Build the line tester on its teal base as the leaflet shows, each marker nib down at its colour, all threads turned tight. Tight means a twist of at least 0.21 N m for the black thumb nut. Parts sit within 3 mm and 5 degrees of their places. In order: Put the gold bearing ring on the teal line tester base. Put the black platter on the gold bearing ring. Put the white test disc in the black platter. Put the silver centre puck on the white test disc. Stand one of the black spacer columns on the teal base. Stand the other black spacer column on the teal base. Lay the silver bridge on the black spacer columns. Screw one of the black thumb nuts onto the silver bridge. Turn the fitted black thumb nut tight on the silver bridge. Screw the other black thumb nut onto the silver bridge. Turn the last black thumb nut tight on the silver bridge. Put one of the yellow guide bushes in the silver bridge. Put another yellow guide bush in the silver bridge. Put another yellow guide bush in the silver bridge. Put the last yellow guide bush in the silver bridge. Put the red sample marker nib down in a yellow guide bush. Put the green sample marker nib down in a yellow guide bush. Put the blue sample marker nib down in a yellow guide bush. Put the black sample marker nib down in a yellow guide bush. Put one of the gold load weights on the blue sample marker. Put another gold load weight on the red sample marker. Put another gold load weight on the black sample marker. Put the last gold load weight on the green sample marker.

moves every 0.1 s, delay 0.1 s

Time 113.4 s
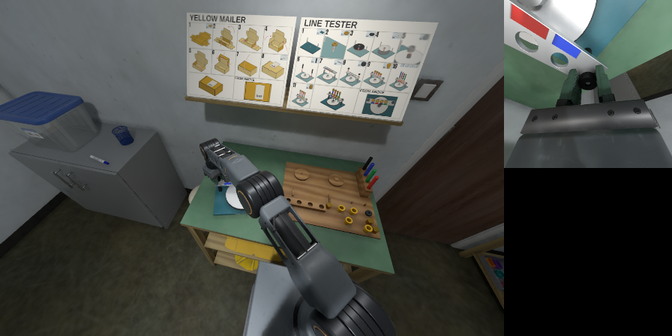C548 R460667383500600500435500424026e505595315

R500500500500500500508
hold
hold
hold
hold
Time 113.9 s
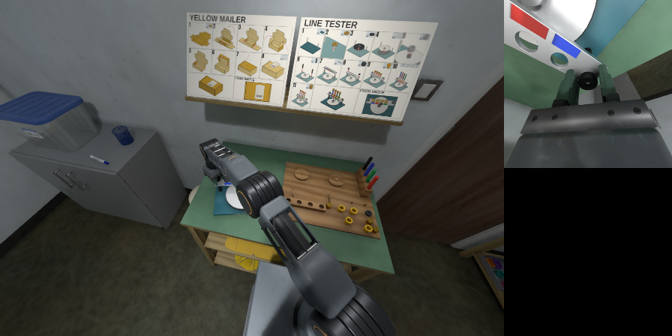C548 R460667383500600500435500424034e505595315

R500500500500497500500
R500500500500482500500
R500501500500465501500
R501501500500452501500
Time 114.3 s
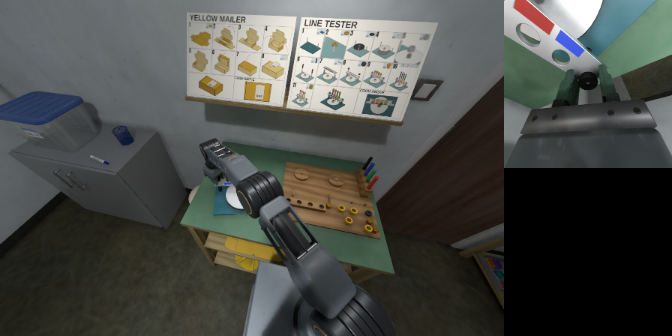C548 R459667383500600500450500414034e505595315

R501500500500446501500
R500499500500443500500
R500500500500442500500
R500500500500442500500
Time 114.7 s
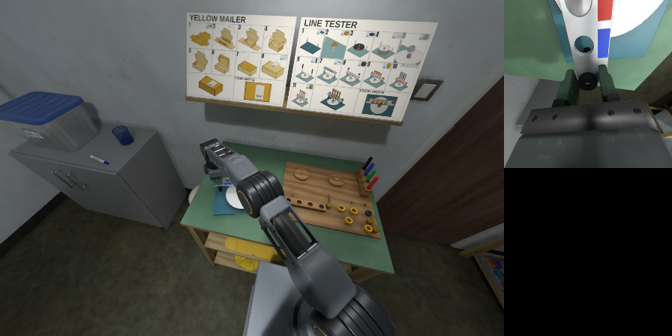C548 R460667383500600500525500403034e505595315

R500500500500442501500
R500500499500441501500
R500500500500441501500
R500499500500442500500
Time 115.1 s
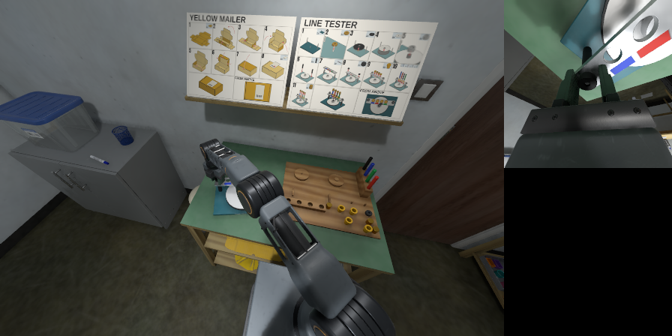C548 R460667383500600500589500455034e505595315

R501500500500442500500
R500500500500442500500
R500500500500442501500
R500500500500442501500
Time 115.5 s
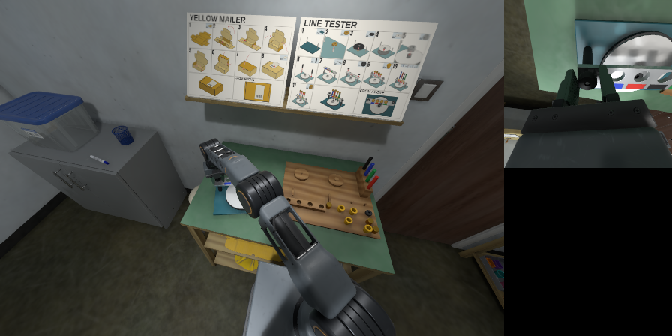C548 R460667383500600500593500537034e505595315

R501500500500442501500
R500500500500441500500
R500500500500441500500
R500500500500442500500
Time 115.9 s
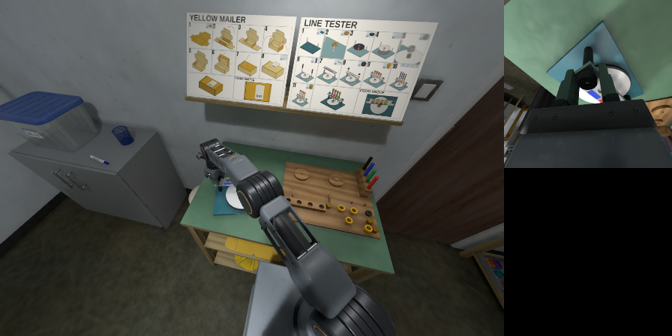C548 R460667383500600500534500594034e505595315

R500500500500442501500
R500500500500441501500
R500500500500442501500
R501499500500442501500
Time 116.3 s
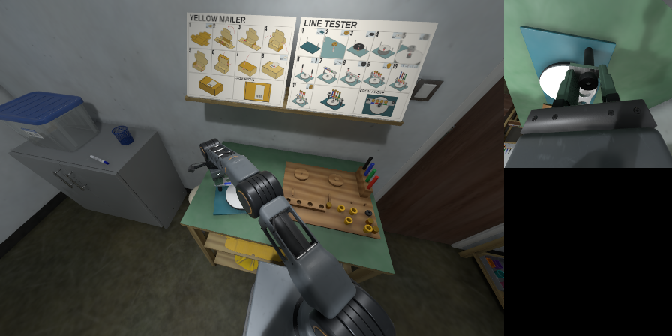C548 R460667383500600500452500588034e505595315

R500499500500441501500
R500500500501442500500
R500500500501443500500
R500500500500448501500
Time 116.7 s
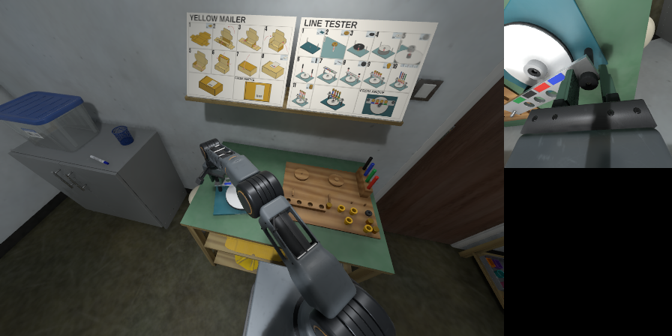C548 R460667383500600500403500523034e505595315

R500500500500455501482
R500500500500473500500
hold
hold
